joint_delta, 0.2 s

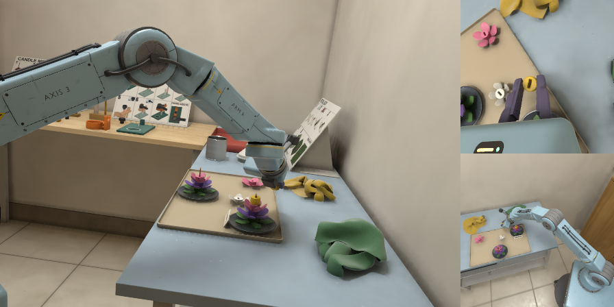R joints 16 57 -3 68 -102 -31 -80, 817 -167 90, 73 17 -66, 23 -97 0, 22. Torso joints 475. Base. Camera -18 -666 389, 76 61 -24, 65 -75 12

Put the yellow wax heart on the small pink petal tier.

R507491524511488433471494 B500500500
